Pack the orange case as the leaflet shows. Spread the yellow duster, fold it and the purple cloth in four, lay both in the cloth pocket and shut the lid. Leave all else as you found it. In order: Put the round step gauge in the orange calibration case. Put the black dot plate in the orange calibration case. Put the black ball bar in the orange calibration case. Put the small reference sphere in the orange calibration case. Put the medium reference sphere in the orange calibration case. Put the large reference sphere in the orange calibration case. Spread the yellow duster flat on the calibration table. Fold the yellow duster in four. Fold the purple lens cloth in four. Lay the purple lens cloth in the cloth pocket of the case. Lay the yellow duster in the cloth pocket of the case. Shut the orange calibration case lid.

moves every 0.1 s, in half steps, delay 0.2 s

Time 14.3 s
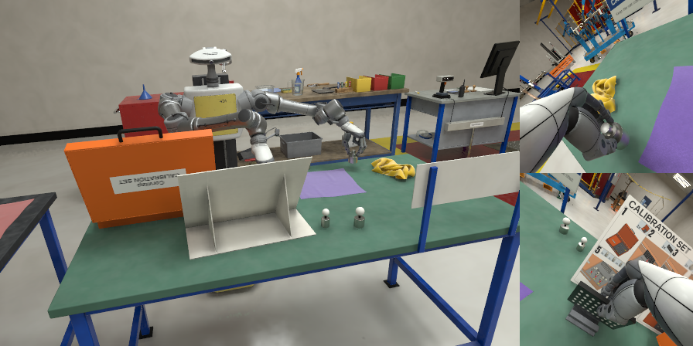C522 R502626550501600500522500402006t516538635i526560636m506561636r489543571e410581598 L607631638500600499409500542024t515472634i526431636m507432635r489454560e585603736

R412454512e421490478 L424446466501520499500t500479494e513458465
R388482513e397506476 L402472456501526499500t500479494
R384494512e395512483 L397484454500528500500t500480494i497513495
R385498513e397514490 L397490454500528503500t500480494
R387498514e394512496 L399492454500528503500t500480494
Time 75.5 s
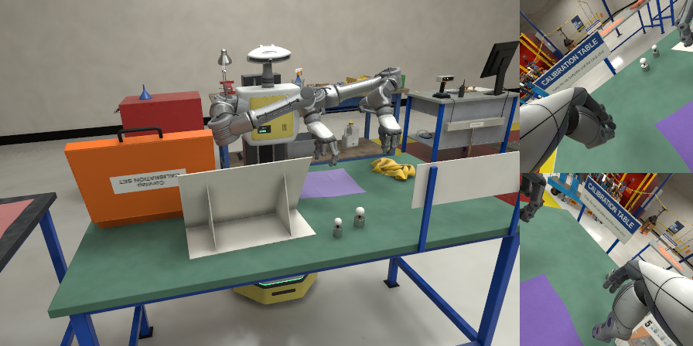C522 R559614558498600501553501415069t512508634i525593635m506593635r489543571e462580565 L624616582500600499479501598000t518454634i526444636m507445634r489455565e659557688

R536510390
R535512388 L497498503
R536512387 Li499503499
R535514388
R532524397
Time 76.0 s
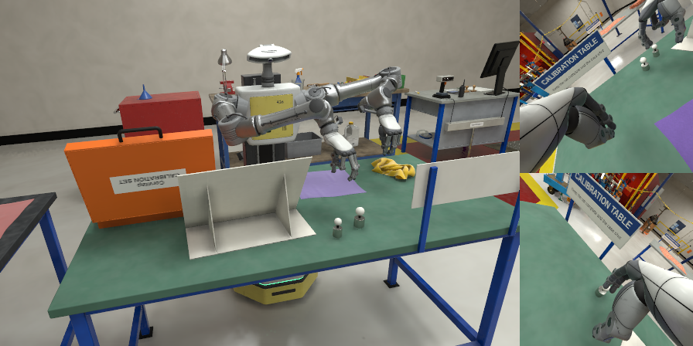C522 R571618531498600501553502415069t512508634i525593635m506593635r489543571e473580567 L625616582500600500479500598000t518454634i526444636m507445634r489455565e659557688

R527538411
R514546441
R503546472
R493530490
hold
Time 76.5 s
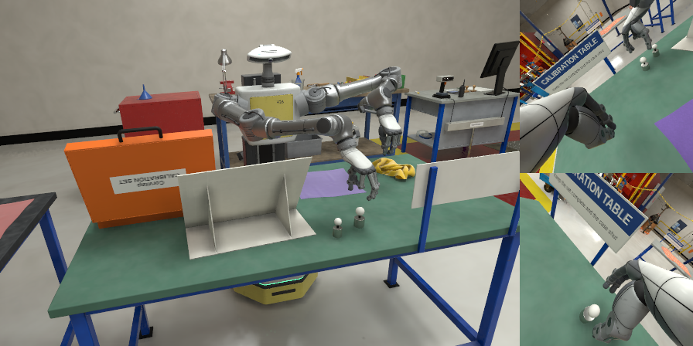C522 R580627507499600501553502415069t512508634i525593635m506593635r489543571e492580573 L625616582500600500479500598000t518454634i526444636m507445634r489455565e659557688

hold
hold
hold
hold
hold
